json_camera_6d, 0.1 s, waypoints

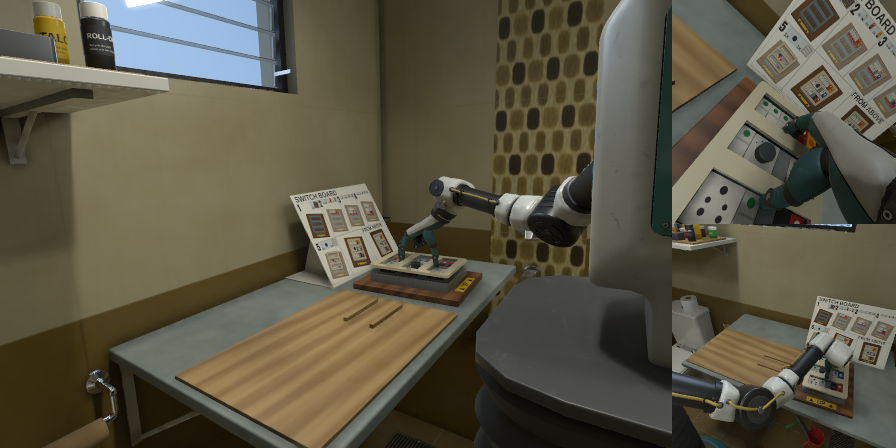R 240 104 1144, 4 98 19, -84 -7 54, 87, tips 16 -3 125, 24 99 126, 7 99 126, -10 43 56, -22 42 51. Base. Camera 393, -4 -98 -18
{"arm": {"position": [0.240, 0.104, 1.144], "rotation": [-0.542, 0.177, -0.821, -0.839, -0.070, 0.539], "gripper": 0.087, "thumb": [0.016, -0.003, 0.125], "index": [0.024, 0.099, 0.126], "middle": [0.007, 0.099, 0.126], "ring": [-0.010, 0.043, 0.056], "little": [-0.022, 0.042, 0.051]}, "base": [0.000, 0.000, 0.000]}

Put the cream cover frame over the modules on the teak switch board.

{"arm": {"position": [0.240, 0.104, 1.144], "rotation": [-0.544, 0.171, -0.821, -0.838, -0.071, 0.540], "gripper": 0.074, "thumb": [0.016, 0.002, 0.126], "index": [0.024, 0.097, 0.126], "middle": [0.007, 0.097, 0.126], "ring": [-0.011, 0.043, 0.056], "little": [-0.021, 0.042, 0.051]}, "base": [0.000, 0.000, -0.001]}
